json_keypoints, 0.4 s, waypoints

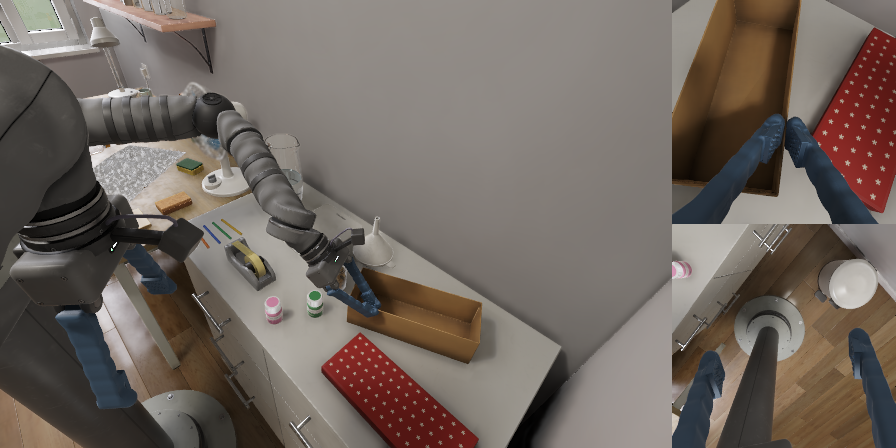R 354 -217 315, 0 0 -100, -11 -99 0, 124. L 692 -69 81, 60 -38 -71, -54 -84 0, 1. Camera 524 -462 657, 16 75 -64, 98 -19 2
{"right": {"points": [354.6, -217.5, 434.5, 362.3, -145.6, 314.7, 346.6, -288.8, 314.4]}, "left": {"points": [620.0, -23.7, 165.2, 685.9, -78.5, 80.5, 697.4, -60.5, 80.5]}}

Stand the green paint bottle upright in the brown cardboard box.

{"right": {"points": [354.4, -217.3, 434.6, 362.1, -145.6, 314.7, 346.5, -288.7, 314.5]}, "left": {"points": [618.0, -22.5, 165.7, 675.6, -89.5, 80.8, 702.7, -47.4, 80.6]}}
